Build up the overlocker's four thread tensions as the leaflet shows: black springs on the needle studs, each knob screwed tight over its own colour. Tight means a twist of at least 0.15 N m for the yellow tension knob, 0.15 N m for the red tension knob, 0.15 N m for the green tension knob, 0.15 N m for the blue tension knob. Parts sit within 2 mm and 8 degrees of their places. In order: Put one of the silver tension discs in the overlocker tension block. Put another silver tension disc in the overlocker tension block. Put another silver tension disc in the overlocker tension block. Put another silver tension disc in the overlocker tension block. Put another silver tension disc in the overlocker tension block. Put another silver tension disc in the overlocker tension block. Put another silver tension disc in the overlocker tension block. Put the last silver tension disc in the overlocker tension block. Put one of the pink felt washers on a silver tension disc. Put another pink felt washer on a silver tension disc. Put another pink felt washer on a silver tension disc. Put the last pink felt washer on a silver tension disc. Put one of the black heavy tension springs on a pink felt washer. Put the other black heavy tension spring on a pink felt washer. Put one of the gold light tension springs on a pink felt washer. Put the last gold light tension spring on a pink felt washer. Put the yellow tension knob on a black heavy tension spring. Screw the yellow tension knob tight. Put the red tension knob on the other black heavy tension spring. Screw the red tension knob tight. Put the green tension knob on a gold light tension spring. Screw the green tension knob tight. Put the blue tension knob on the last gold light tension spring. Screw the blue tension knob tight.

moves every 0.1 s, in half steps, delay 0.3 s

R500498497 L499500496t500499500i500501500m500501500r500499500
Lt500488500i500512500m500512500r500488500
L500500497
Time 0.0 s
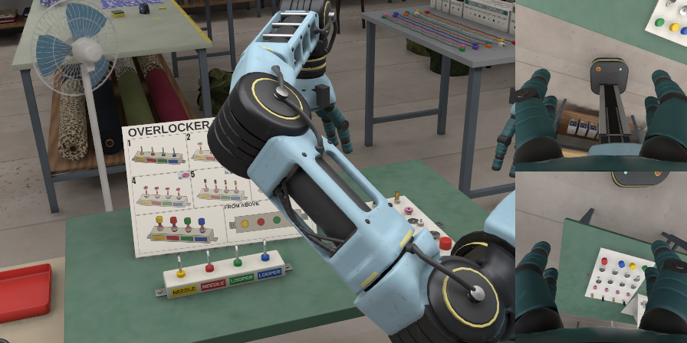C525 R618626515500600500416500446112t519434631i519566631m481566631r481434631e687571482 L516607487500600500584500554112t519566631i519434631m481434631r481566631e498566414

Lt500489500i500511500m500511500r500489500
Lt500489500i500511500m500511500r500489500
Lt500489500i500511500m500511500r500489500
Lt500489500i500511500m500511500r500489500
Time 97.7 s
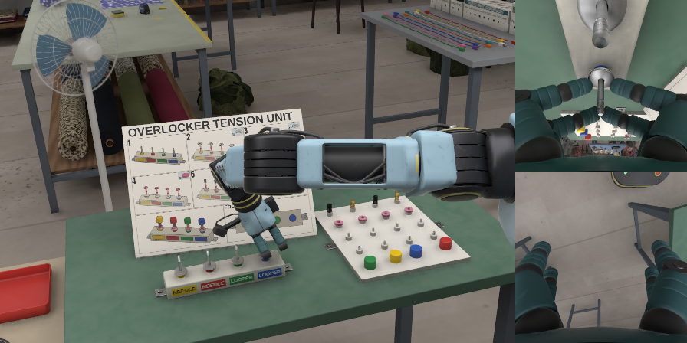C525 R708626537500600500400500502112t519434631i519566631m481566631r481434631e747571472 L500684536535593509474501596022t519519609i519481609m481489608r481510608e502601465

Lr500506500
hold
L503498498
hold
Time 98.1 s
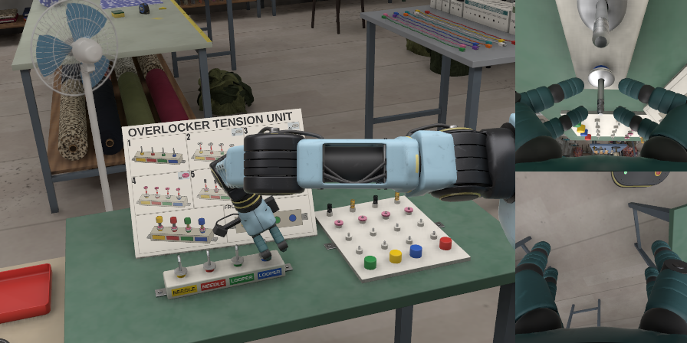C525 R708626538500600500400500502112t519434631i519566631m481566631r481434631e747571472 L500684536535593509474501596033t519525609i519475609m481476609r481523609e502601465

hold
hold
L502486499
L502474499
L502460499
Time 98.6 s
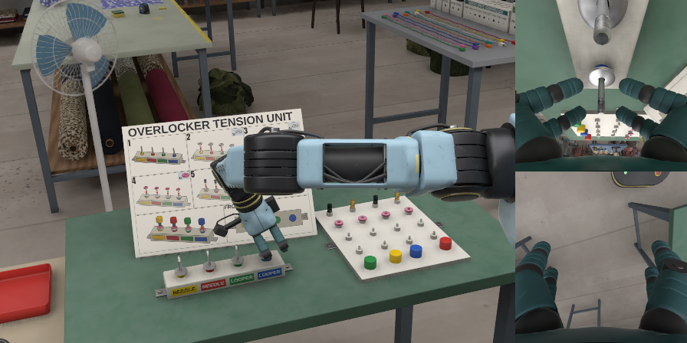C525 R708626538500600500400500502112t519434631i519566631m481566631r481434631e747571472 L500684536535593509474501596033t519525609i519475609m481475609r481525609e502601465

L502456496
L502466496
hold
hold
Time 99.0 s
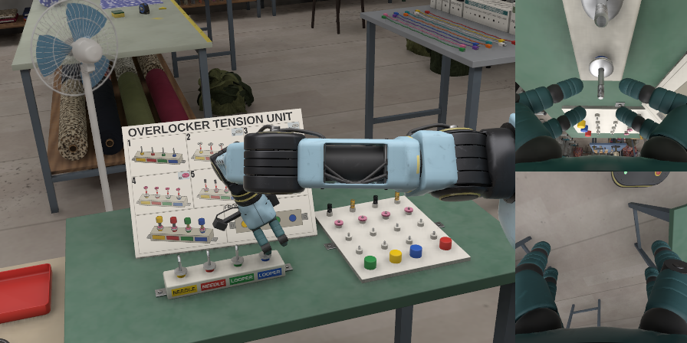C525 R708626538500600500400500502112t519434631i519566631m481566631r481434631e747571472 L500679536535593509474500596033t519525609i519475609m481475609r481525609e502599463

hold
hold
Lt500505507i500495507m500495507r500505507
Lt500517517i500483517m500482517r500518517
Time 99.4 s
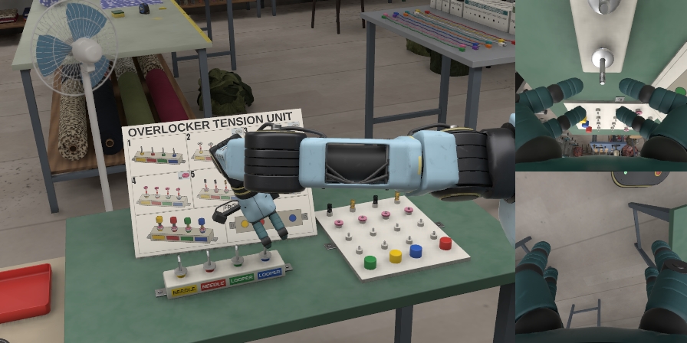C525 R708626538500600500400500502112t519434631i519566631m481566631r481434631e747571472 L500677536535593509474501596033t519525609i519475609m481475609r481525609e502598462

Lt500530520i500468521m500468521r500532521
Lt500533514i500468516m500468516r500532516
Lt500522506i500474506m500474506r500526506
Li500486501r500514501
Lt500505500
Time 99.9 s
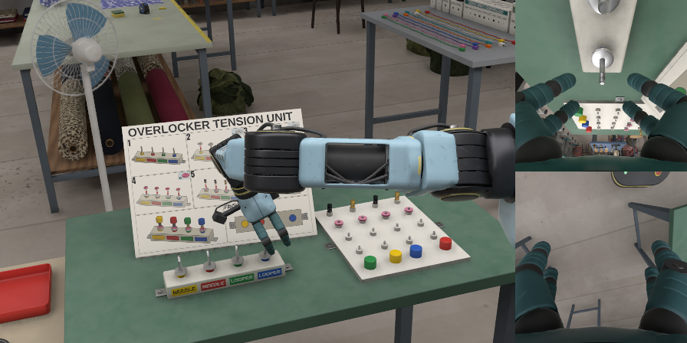C525 R708626537500600500400500502112t519434631i519566631m481566631r481434631e747571472 L500677536535593509474501596078t519548629i519454628m481454628r481546628e502599462

hold
L502496499t500496500i500507500m500507500r500493500
L502482499t500488500i500512500m500513500r500488500
L503462500i500512500m500513500r500488500
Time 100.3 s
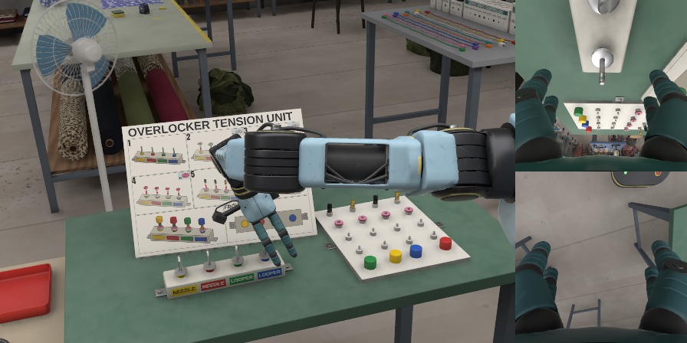C525 R708626538500600500400500502112t519434631i519566631m481566631r481434631e747571472 L500677536535593509474501596112t519566631i519434631m481435631r481566631e502599462

L515438507t500490499i500511500m500512500r500489500
L533428516t500489500i500511500m500512500r500489500
L563448534500502503500t500489500i500511500m500512500r500489500
L589480550499506506500t500488500i500511500m500512500r500489500
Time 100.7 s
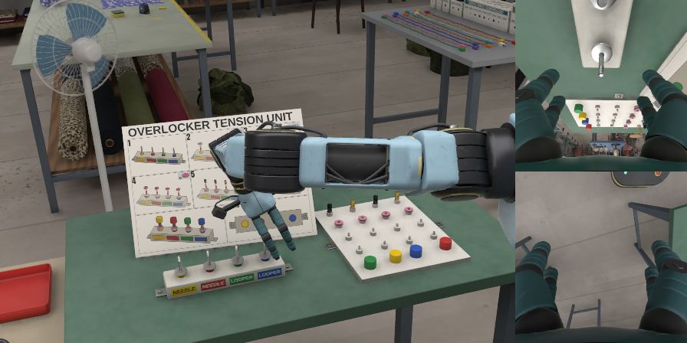C525 R708626538500600500400500502112t519434631i519566631m481566631r481434631e747571472 L501671536535593509474500596090t519553631i519447631m481448631r481553631e503597461

L607506562497508509500t500489500i500511500m500512500r500489500
L612516566498510511500t500489500i500511500m500512500r500489500
L613518565498512511500t500488500i500511500m500512500r500489500
L614518562499512513500t500488500i500512500m500512500r500488500
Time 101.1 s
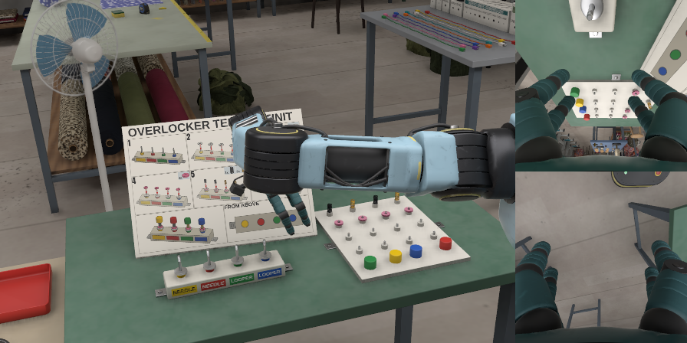C525 R708626537500600500400500502112t519434631i519566631m481566631r481434631e747571472 L514666544532595507476501597064t519539631i519459631m481461631r481541631e502599465

L614518562499512513500t500489500i500512500m500510500r500488500
L612518563500512514500t500494500i500506500m500505500r500494500e524558598
L612520563500512514500t500497500i500506500m500504500r500494500e536550607
L612520563500512514500t500496499i500505499m500505499r500495499
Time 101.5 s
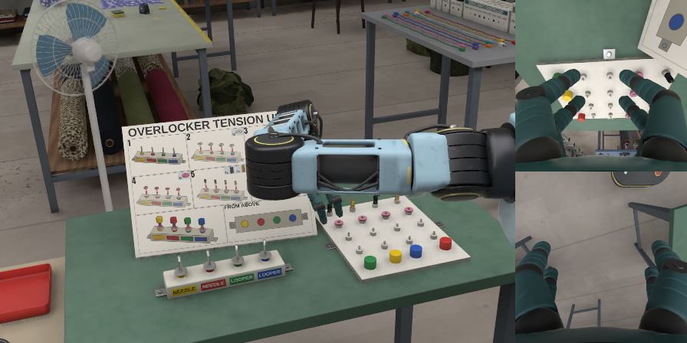C525 R708626538500600500400500502112t519434631i519566631m481566631r481434631e747571472 L534669556525597503483501599036t519525631i519472632m481475631r481528632e503609480

L612520563500512514500t500493498i500510497m500510497r500490497
L612518563500512514500t500500499i500502500m500501500r500499500
L612518563500512514500t500502501m500498501
L611520561500512514500t500504501i500497501r500503501
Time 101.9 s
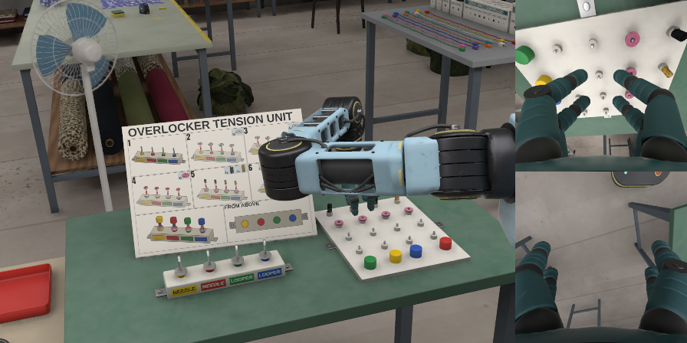C525 R708626538500600500400500502112t519434631i519566631m481566631r481434631e747571472 L556673569515599500492501600021t519518630i519481630m481482630r481519630e510618499

L610520560503512515500
L603520557503512515500
L586516547504510512500m500499500
L565512533502508510500
